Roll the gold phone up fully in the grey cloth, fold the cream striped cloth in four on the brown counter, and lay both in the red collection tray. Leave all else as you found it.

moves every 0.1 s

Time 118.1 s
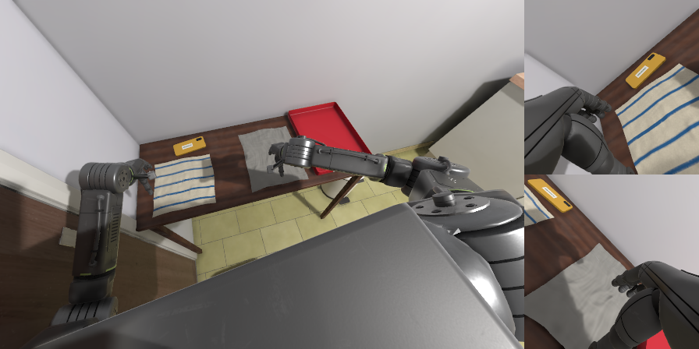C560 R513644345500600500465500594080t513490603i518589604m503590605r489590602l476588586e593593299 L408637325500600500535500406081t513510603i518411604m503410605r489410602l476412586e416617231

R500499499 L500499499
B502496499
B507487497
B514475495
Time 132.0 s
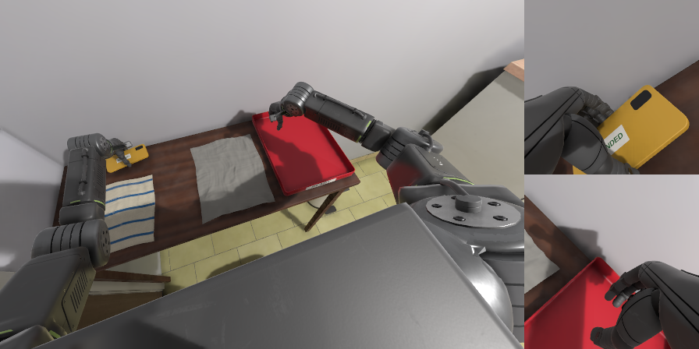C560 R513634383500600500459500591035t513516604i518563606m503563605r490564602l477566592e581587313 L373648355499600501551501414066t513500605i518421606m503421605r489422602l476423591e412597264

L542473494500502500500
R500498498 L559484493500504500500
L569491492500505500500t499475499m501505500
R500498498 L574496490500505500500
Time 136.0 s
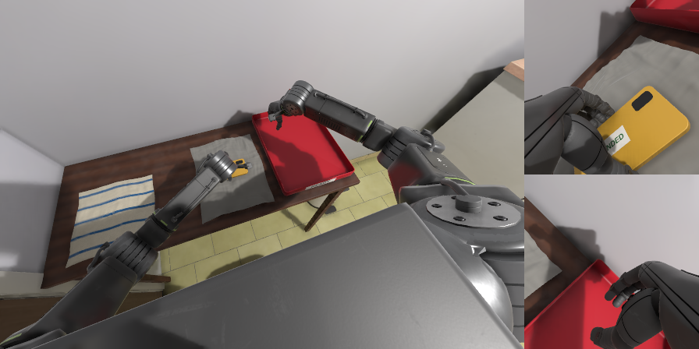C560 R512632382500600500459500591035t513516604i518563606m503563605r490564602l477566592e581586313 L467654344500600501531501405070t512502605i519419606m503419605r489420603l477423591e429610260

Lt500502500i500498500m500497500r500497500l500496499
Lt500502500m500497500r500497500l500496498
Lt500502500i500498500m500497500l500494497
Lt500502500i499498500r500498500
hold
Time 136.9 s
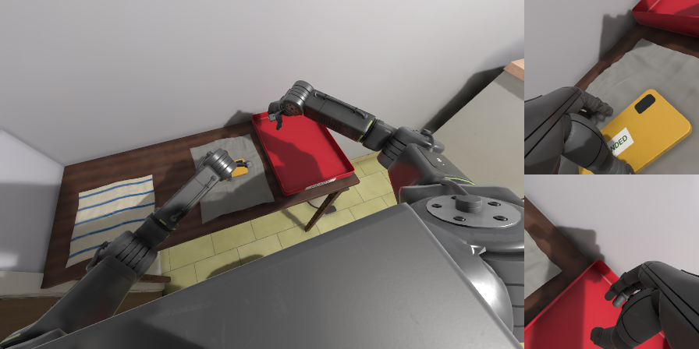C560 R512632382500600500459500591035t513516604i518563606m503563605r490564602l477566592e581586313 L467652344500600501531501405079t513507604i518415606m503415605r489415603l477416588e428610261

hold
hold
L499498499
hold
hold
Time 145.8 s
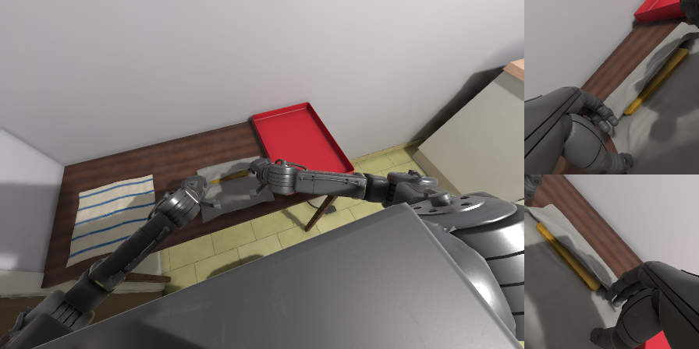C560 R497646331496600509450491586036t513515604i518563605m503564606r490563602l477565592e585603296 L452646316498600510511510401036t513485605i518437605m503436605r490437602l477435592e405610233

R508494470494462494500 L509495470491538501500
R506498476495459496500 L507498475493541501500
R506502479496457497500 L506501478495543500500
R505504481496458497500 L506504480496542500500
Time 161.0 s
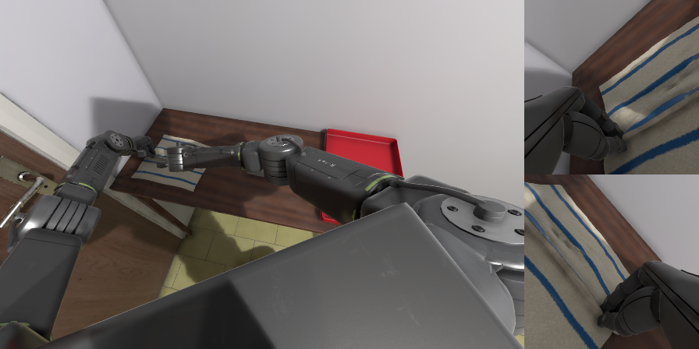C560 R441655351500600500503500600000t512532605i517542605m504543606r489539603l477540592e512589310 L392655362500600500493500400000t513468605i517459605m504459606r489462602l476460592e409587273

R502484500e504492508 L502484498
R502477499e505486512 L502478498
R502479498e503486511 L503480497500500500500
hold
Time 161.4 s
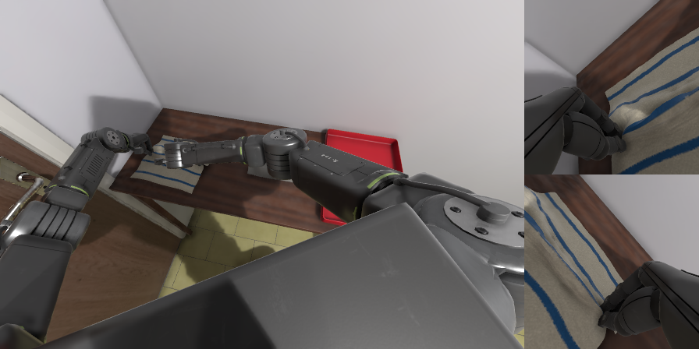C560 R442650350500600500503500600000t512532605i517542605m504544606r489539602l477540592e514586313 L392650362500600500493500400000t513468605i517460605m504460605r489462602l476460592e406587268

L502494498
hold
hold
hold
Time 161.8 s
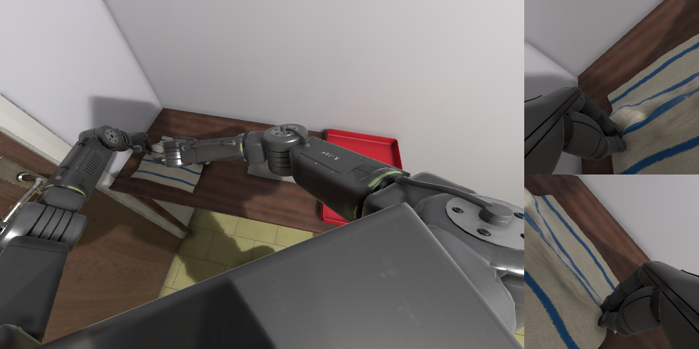C560 R442649350500600500503500600000t512532605i517542605m504544606r489539602l477540592e514585314 L392649361500600499493499400000t513468605i517460605m504460605r489462602l476460592e405586268

hold
hold
L502498499
L503498499
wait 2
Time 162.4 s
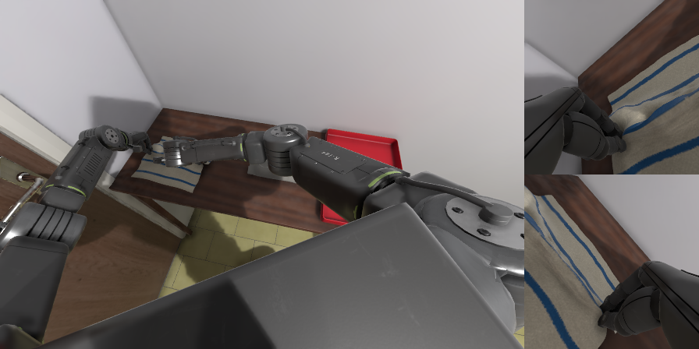C560 R442649350500600500503500600000t512532605i517542605m504544606r489539602l477540592e514585314 L393649362500600499493499400000t513468605i517460605m504460605r489462602l476460592e405586268

R502499499
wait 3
R505490492500499500500 L506489492501499500500
R507480484501498501500e510479517 L511480484
R512468474501496501500e512455528 L515469475501498500500
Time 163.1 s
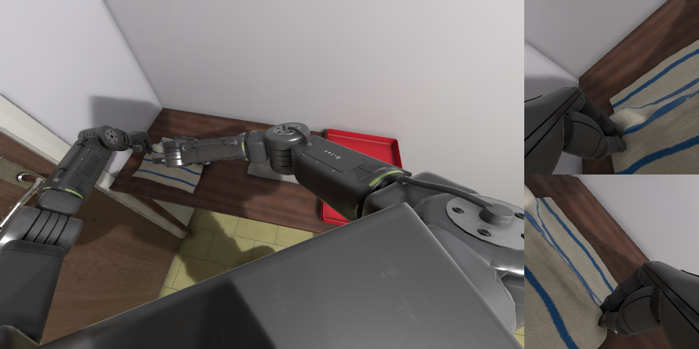C560 R442647349500600500503500600000t512532605i517542605m504544606r489539602l477540592e516584315 L393647361500600500493500400000t513468605i517460605m504460605r489462602l476460592e402587265

R516462467501495500500e509436531 L519462470500498500500
R521459464499495499500e507429527 L520458467500497500500
R523459463499495499500e506430520 L521457466
R523458463499495499500e504432513 L521456466500497500500
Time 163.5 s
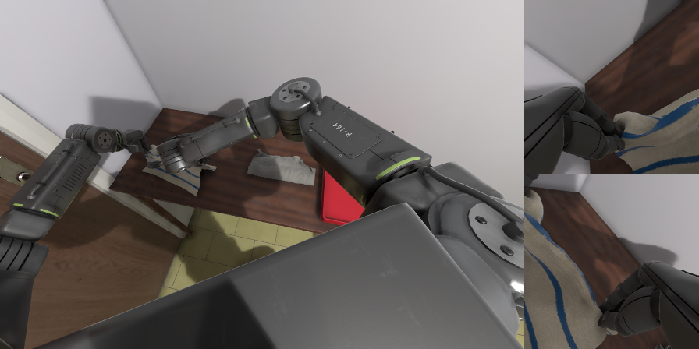C560 R447634338499600501497499600000t512532605i517542605m504544606r489539602l477540592e519564324 L399635351499600501496500400000t513466605i518459605m504463604r489462602l476460592e392586253

R523462465499495499500e503439508 L521461468
R521483475499496498500e499453502 L519482478499498499500
R518507489e498477500 L517506491499498499500
R515526508e499498500 L515525509
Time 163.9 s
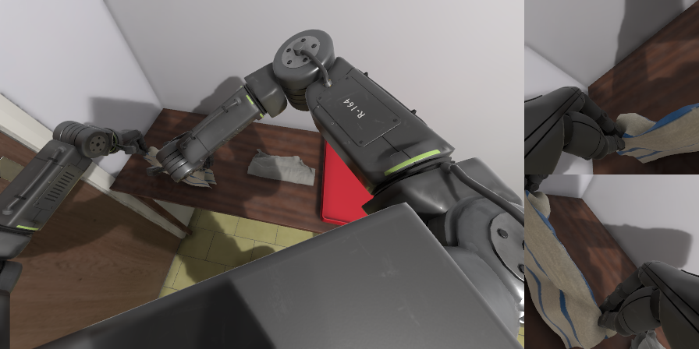C560 R452627330499600501492499600000t512532605i517542605m504544606r489539602l477540592e519548326 L404627344499600501498501400000t513466605i518459605m504463604r489462602l476460592e388585247

R513533524499499500500 L513534524e520512524
R514533536e515522505 L514533536
R515529542e516522505 L515529542
R516527543500500500500e516525504 L516526544
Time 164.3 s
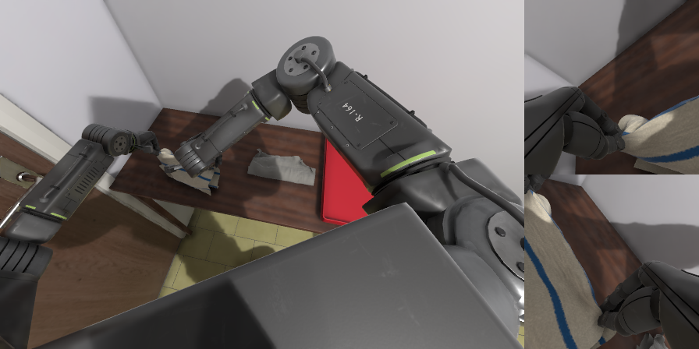C560 R456636337500600500491500600000t512532605i517542605m504544606r489539602l477540592e522552327 L408636351501600499499499400000t513466605i518459605m504463604r489462602l476460592e395588256

R515526543e518530503 L515525543
R514527541e520537501 L513526541
R513528540e519540499 L512527540
R513526536e514534497 L511525536
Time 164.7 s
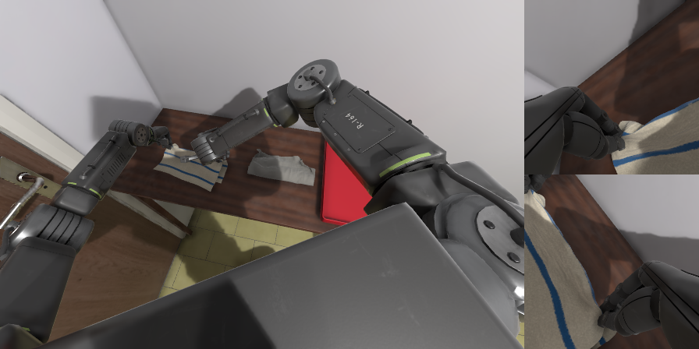C560 R461646352500600499491501600000t512532605i517542605m504544606r489539602l477540592e528562328 L413646366501600499499499400000t513466605i518459605m504463604r489462602l476460592e408588269

R512523531 L511522530
R508516520 L508514519
R504508510 L505507509
hold
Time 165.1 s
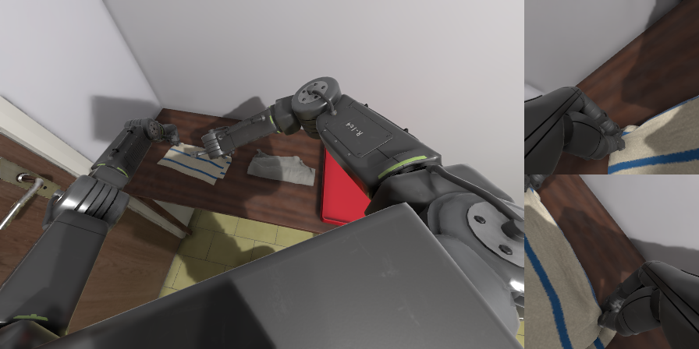C560 R463652359500600499491501600000t512532605i517542605m504544606r489539602l477540592e530569326 L415652374501600499499499400000t513466605i518459605m504463604r489462602l476460592e422584280

hold
hold
hold
hold
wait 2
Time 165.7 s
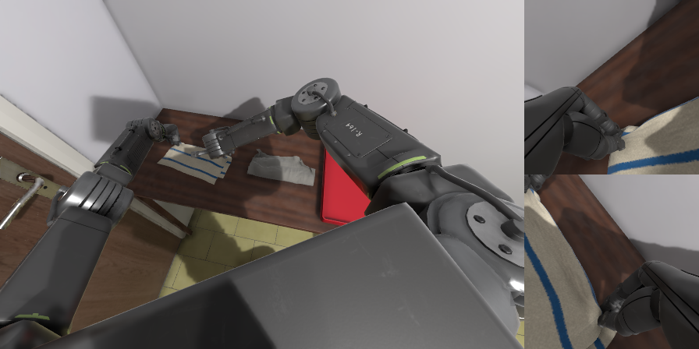C560 R463652360500600500491500600000t512532605i517542605m504544606r489539602l477540592e530569326 L415653375500600500499500400000t513466605i518459605m504463604r489462602l476460592e424584281

R500499499 L500498496
hold
R500500499
hold
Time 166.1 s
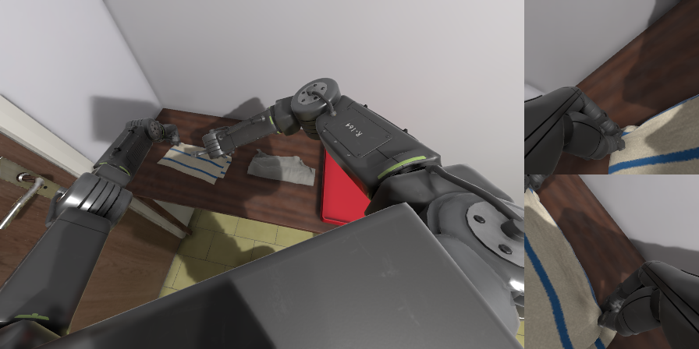C560 R463653360500600500491500600000t512532605i517542605m504544606r489539602l477540592e530569327 L415653374500600500499500400000t513466605i518459605m504463604r489462602l476460592e423584281

hold
hold
R503500506500501500500 L503499501
R505500513500503500500 L505500502
R508501519500504500500
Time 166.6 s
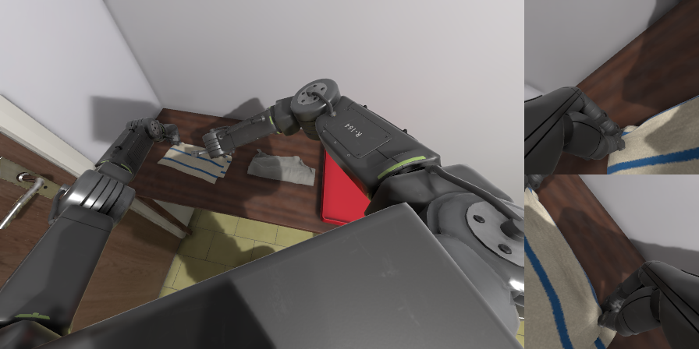C560 R463653361500600500492500600000t512532605i517542605m504544606r489539602l477540592e530569327 L415653375500600500499500400000t513466605i518459605m504463604r489462602l476460592e426583283

R509501520500505500500 L504499500
R507501515
Le503499502
hold
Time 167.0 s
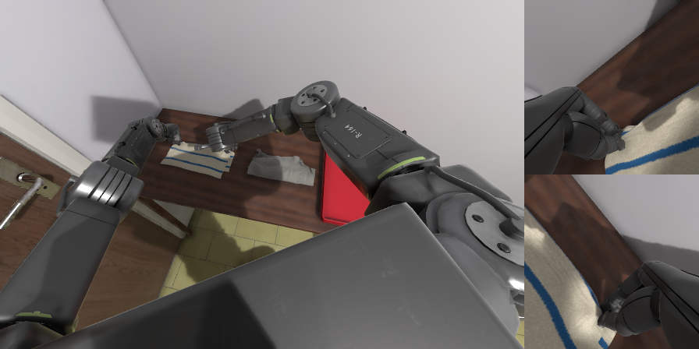C560 R465653367500600499496501600000t512532605i517542605m504544606r489539602l477540592e530570326 L416653376500600500499500400000t513466605i518459605m504463604r489462602l476460592e429580285

R501499500501500500500
hold
hold
hold
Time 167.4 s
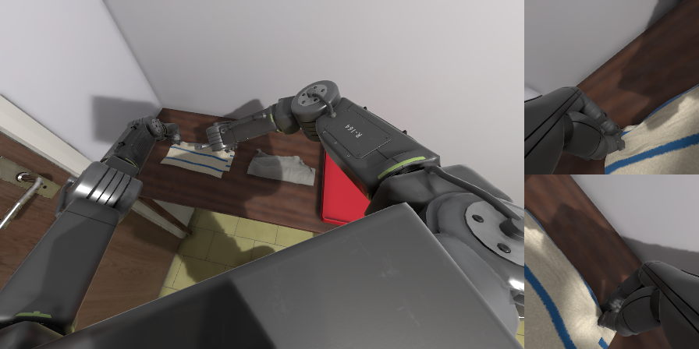C560 R466653367500600500496500600000t512532605i517542605m504544606r489539602l477540592e530570326 L416653376500600500499500400000t513466605i518459605m504463604r489462602l476460592e429581285

hold
R499488498501501500500 L501487497502501500500
R499477496503501500500e501486504 L501476496503501500500
R498462494504502500500e503477507 L500462495505502500500
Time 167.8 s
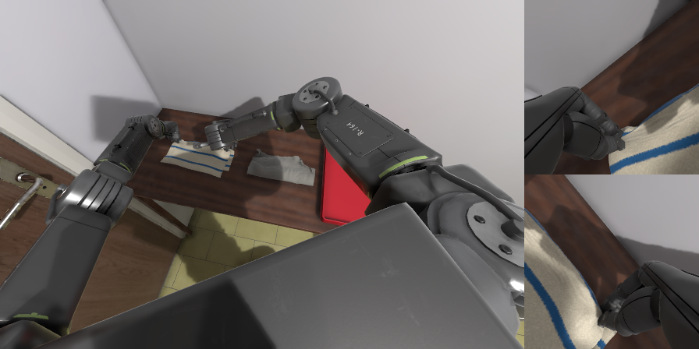C560 R465649367500600502497498600000t512532605i517542605m504544606r489539602l477540592e530569326 L415649376500600501498501400000t513466605i518459605m504463604r489462602l476460592e424583282

R498452492506503500500e505471507 L500452493506502500500e454501476
R498445492506503500500e507468507 L500445493507503500500
R498441492507503500500e505467506 L500441495507503500500
R497446491508503500500e500467504 L500445494507504499500
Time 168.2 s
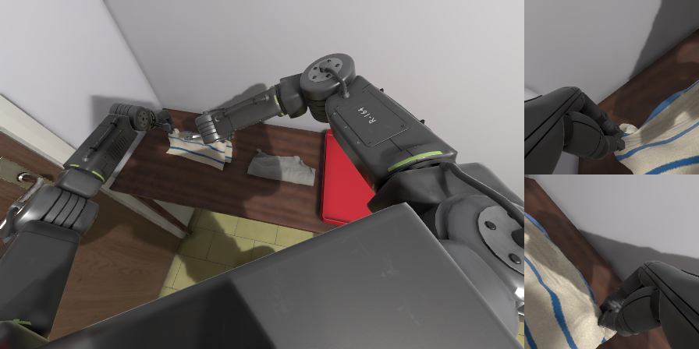C560 R464633365500600509500491600000t512532605i517542605m504544606r489539602l477540592e533559329 L415633375499600509496509400000t512466605i518459605m504463604r489462602l476460592e410583274

R497454489509503500500e494466502 L499453493508504499500
R497477487509503500500e488480499 L498476491509503499500e482503482
R497504485509502499500e484499496 L497504487510502499500e488512480
R496525479508501499500e481516494 L496526480509501499500
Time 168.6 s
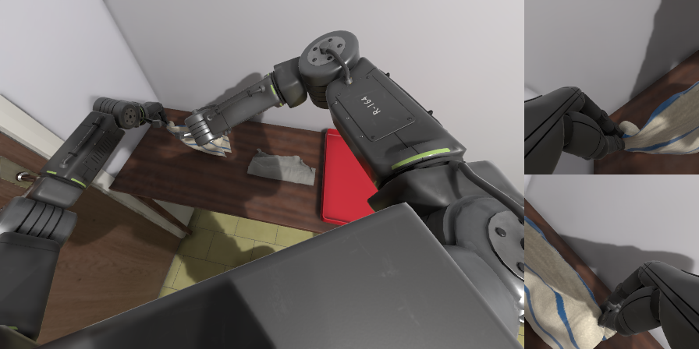C560 R463626362500598518503482598000t512532605i517542605m504544606r489539602l477540592e531551330 L414626373501598518493518402000t512466605i518459605m504463604r489462602l476460592e402583269

R494536472507500499500e478525492 L495536471508500499500
R491536463506500500500e474523490 L492536463506500499500
R490533456e466513487 L491532456
R489529453e460505484 L490530453
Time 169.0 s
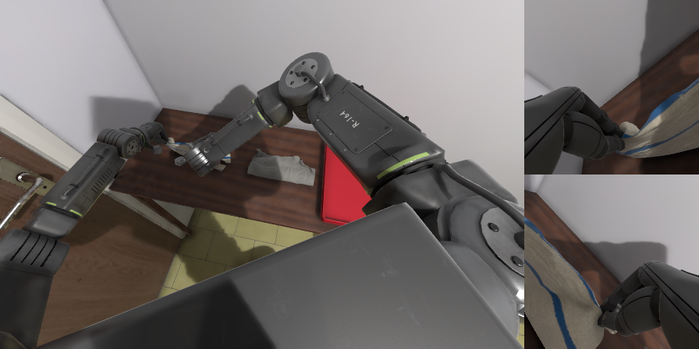C560 R460638351501597524503476597000t512532605i517542605m504544606r489539602l477540592e523558327 L412637362501597524493524403000t512466605i518459605m504463604r489462602l476460592e398590257

R490528453e459502482 L490528453
R491527456499500500500e463504482 L490528455499500500500
R492527458498500500500e468509482 L491527457498500500500
R492525461497500500500e474512483 L492525461497500500500
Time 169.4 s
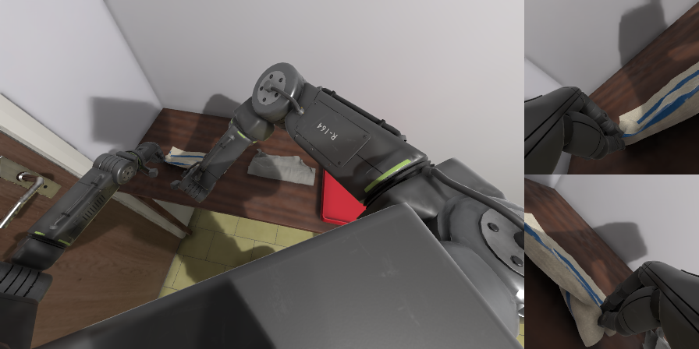C560 R458645339501597524503476597000t512532605i517542605m504544606r489539602l477540592e511558322 L409645350501597524493524403000t512466605i518459605m504463604r489462602l476460592e393594245

R493523465497500500500e478513484 L493523465497500500500
R495517474497500500500e484510488 L495517474497500500500
R497510484 L498510484
L500503493
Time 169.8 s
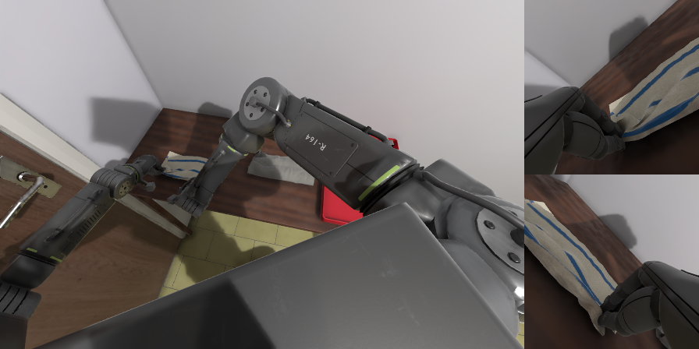C560 R455652329501598521503479598000t512532605i517542605m504544606r489539602l477540592e506562318 L407651341501598521493521403000t512466605i518459605m504463604r489462602l476460592e391595238

hold
hold
L501499499
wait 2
L501499500
R502499500 L501500501
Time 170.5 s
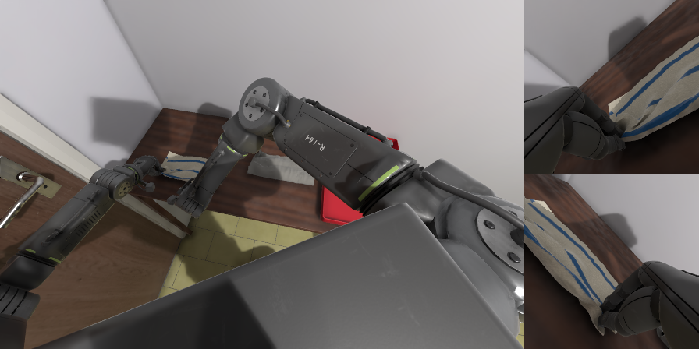C560 R455652329501598521503479598000t512532605i517542605m504544606r489539602l477540592e505562317 L407651340502598521493521402000t512466605i518459605m504463604r489462602l476460592e391594237

hold
hold
hold
R501498499
R501496499t503521491i499490496m500495497r499504501l499504501 L501498499t503481491i499509496m500499499r499496501l499496501
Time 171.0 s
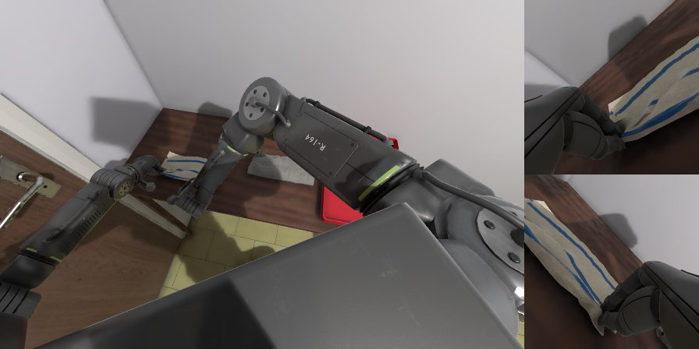C560 R455652329501598521503479598000t512532605i517542605m504544606r489539602l477540592e505562317 L406652341502598521493521402000t512466605i518459605m504463604r489462602l476460592e391595238

R501495499t501502497i500506500m499508499r499515501l497515502 Lt501500498i500493501m500485502r499485502l498486502
R501493499t501484500i501521501m499518500r498525500l499525500e498493500 L501496499t500518500i500478501m499477503r498474501l499476501
R501485498t501479500i501526501m500521500r499524500l502524499e496484500 L501493499t501524500i500476500m499477502r500478500l502477499
R499476497500498500500t500480500i500519499r501513499l503514498e495475500 L501488498t501522501i500480499m499484500r501488499
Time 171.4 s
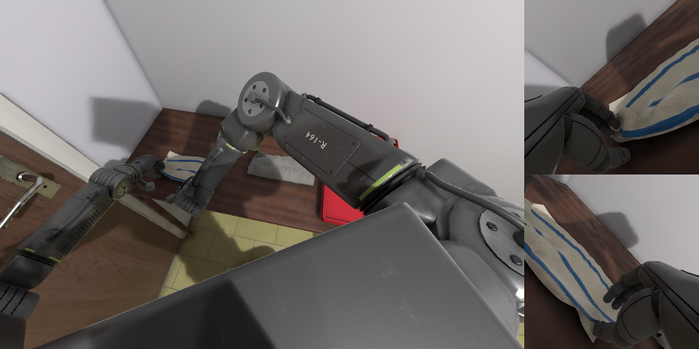C560 R455649329501598521503479598033t513517605i518564607m503563606r488564603l476566593e505560317 L406650340502598521493521402031t513483605i518438606m503440606r488437604l476435593e391594237

R494470501498488499500t500490500i500507499r502506499l502506499e509474509 L501479497t500510500i500491499m500490499r502494498
R487471507497476497500t500497500i500501499e523483516 L500471496i500498500l501497499
R482481514495465496500e537497522 L499464500499497500500i500501500m500498500
R479491519495459496500e543510522 L497460505497495500500l500499500
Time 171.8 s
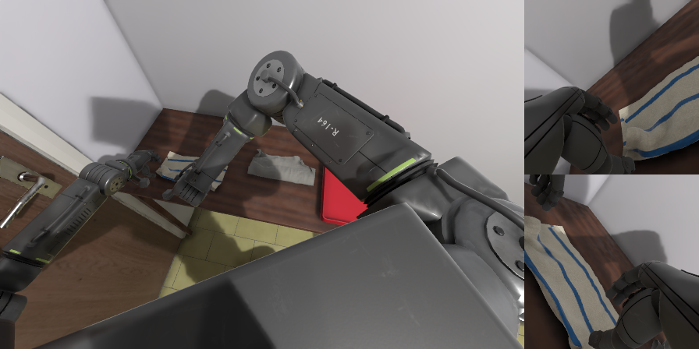C560 R451641331499599517478483596042t513512605i518567605m504567606r489567602l477569592e510554321 L406642340501598521494521402043t513489605i518433606m503433605r490433602l477431592e389592236

R478501522494456496500e543518519 L495460513495491500500
R478505523494455496500e541523515 L493462519494488499500
R478507524494455496500e533524510 L492463524493485499500
R478508524494455497500e523522505 L491465526492484499500
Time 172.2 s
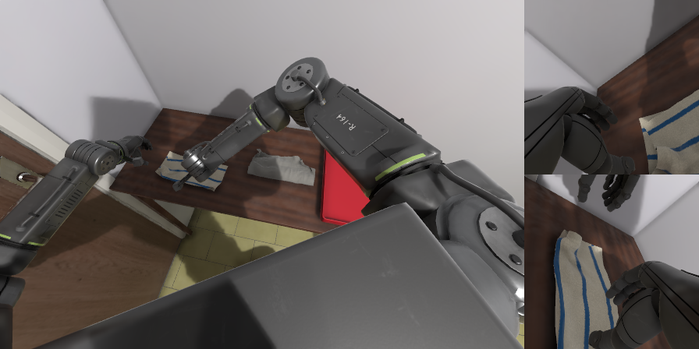C560 R444643336499600510440492580042t513512605i518567605m504567606r490567602l477569592e522559326 L404632345500599515505515401043t513489605i518433605m503433605r490433602l477431592e388588242

R478508524494455497500e511518501 L491465528492483499500
R479510523494456497500e496514496 L491466528492483499500
R480513521495460498500e485517492 L491469526493484500500
R480516520496466500500e480526486 L492472523493486500500
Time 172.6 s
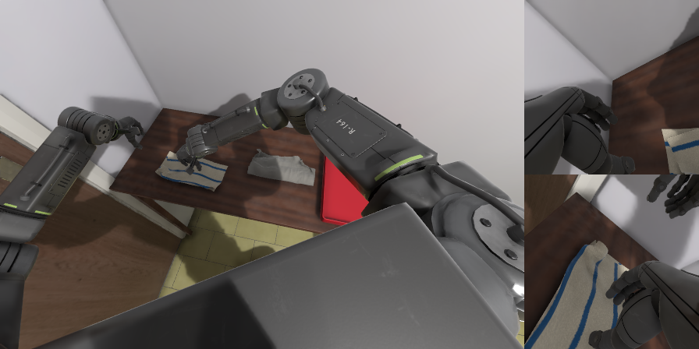C560 R437647344502600501408502539042t513512605i518567605m504567606r490567602l477569592e523564326 L400621354500600505525505403043t513489605i518433605m503433605r490433602l477431592e391585253

R485521514498476501500e480533484 L494476519495489500500
R491526508499486502500e486535482 L495480515496491500500
R498523503e490527486 L497486509497494500500
hold
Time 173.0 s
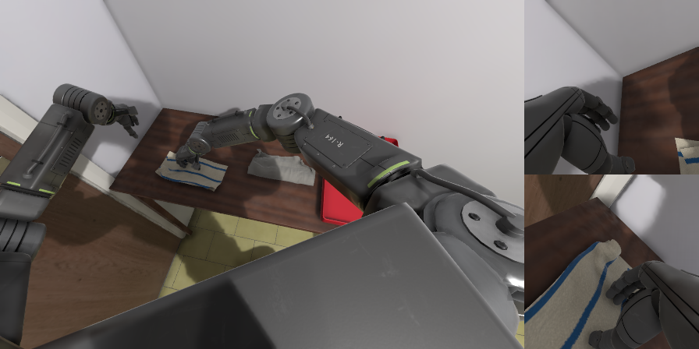C560 R434654347501600499403501524042t513512605i518567605m504567606r490567602l477569592e518573321 L398615358500600501533501406043t513489605i518433605m503433605r490433602l477431592e395581261

R502506499 L501496501
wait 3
Rm499500500
Rt500502500i500499500m499499500r500499500l500501500
R501502498t500506500i500495500m500495500r500495500l500497500
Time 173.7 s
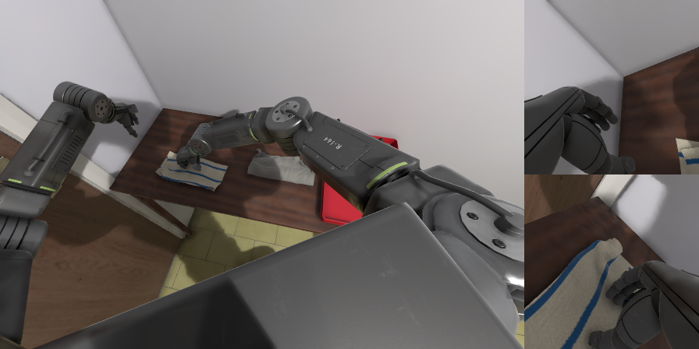C560 R433655347500600500403500524042t513511605i518566605m503566605r490567602l477569592e517575320 L398615359500600500534500406043t513489605i518433605m503433605r490433602l477431592e395580263

R500503499
Ri500495500m500495500r500495500
Rt500505500i500495500m500495500r500495500l500497500
Ri500495500r500495500
